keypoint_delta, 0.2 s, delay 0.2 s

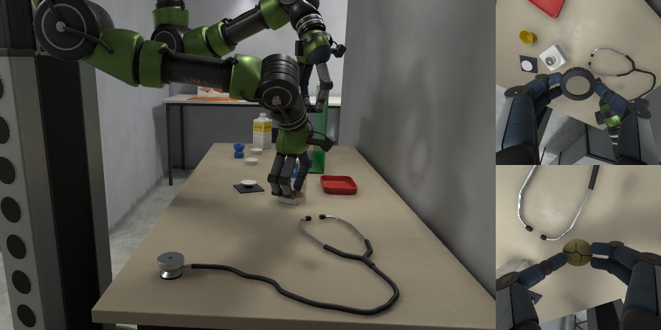R 92 258 763, 1 100 2, -53 2 -85, 30, tips 0 -24 129, 12 24 131, -12 23 130. L 139 90 889, 0 100 0, 40 0 -92, 46, tips 0 32 145, 12 -31 146, -12 -31 146. Base. Camera 344, 0 25 97, 100 -1 0

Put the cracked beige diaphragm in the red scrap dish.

R501500502492501486507500511t500503499i500497499m500497499 L501500502494501513506501485t500487497i500509498m500510498 B533612512
